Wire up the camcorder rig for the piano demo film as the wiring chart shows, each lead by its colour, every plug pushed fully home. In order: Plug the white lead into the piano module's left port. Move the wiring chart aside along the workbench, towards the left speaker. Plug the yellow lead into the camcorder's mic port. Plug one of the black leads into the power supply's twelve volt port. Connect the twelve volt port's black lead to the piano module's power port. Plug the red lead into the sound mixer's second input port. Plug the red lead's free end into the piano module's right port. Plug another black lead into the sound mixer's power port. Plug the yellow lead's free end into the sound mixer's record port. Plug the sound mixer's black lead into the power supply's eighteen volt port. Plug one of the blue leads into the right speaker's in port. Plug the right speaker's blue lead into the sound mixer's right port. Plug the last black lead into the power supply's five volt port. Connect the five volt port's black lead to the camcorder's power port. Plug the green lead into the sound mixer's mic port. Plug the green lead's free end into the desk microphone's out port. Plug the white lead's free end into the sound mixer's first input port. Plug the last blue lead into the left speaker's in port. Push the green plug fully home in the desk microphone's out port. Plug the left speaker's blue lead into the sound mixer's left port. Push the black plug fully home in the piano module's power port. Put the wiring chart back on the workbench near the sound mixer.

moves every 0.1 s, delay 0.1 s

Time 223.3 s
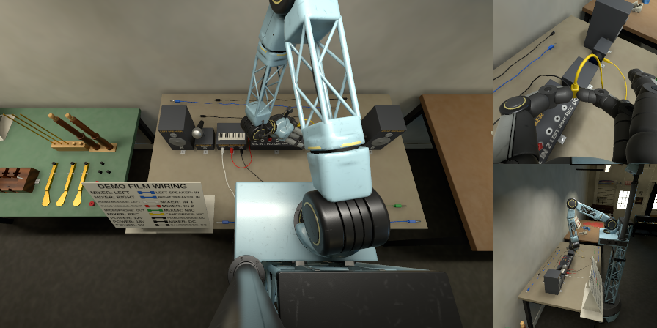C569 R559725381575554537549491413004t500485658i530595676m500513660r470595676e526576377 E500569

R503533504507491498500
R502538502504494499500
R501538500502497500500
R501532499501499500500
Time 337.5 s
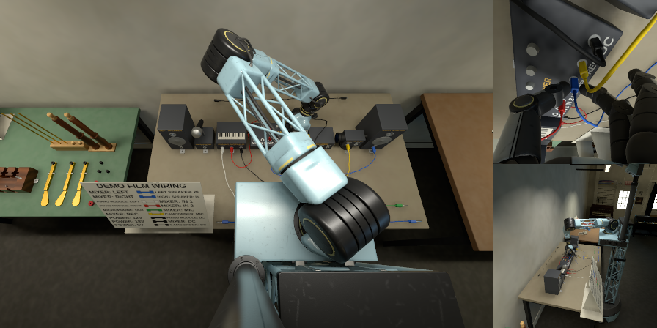C569 R553754385472594482532492406013t500481675i530595676m500518676r470594677e485617371 E500569

R496471508t500498501i500516492m500501501r500516492e495478495
R487471513t500497501i500520489m500502501r500520489e492478492
R478473518t500497501i500518488m500502501r500519488e488480489
R473476521i500513490m500502501r500514490e485482487
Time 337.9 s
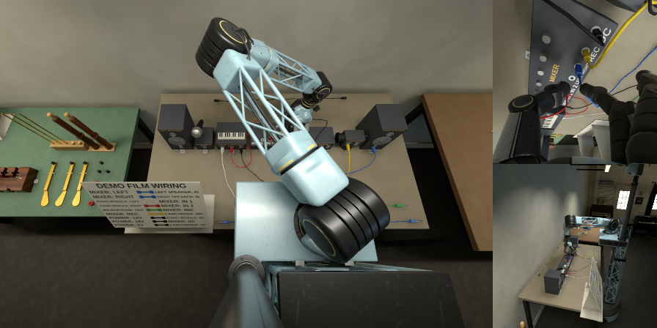C569 R549741389471594483532492405016t500479675i530612667m500519677r470611668e481605367 E500569

R473481519i500510492r500510492e485486487
R479487516r500506495
R487492510i500504497r500503497
R494496505500500501500r500502498
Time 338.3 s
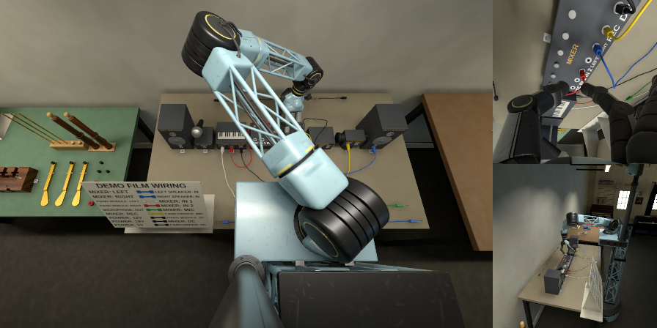C569 R539733397472594482532492406018t500478675i530624658m500520678r470623658e476600362 E500569

hold
Rr500504496
Rr500504496
Rt500499501m500501501
Rt500489504m500511503
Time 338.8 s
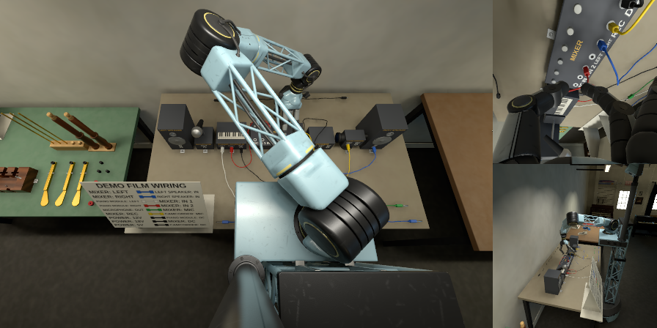C569 R538733397471594482532492406019t500478676i530624658m500520678r470622659e476600362 E500569

Rt500469508m500533507
Rt500444504m500554503
Rt500445498m500554497
Rt500457492m500538493
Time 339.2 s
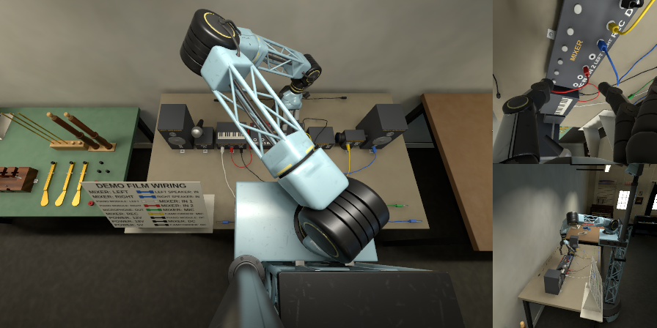C569 R538733397471594482532492406100t500439684i530624658m500563685r470622659e476600362 E500569

Rt500477493
hold
hold
R501498500t500499499m500499500r500503497
